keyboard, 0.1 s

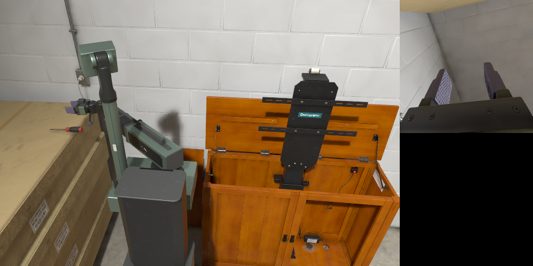R -731 827 1510, -99 6 9, -9 0 -100, 58. Base. Camera 2097, 0 55 83, 100 0 0

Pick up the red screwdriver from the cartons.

> f9
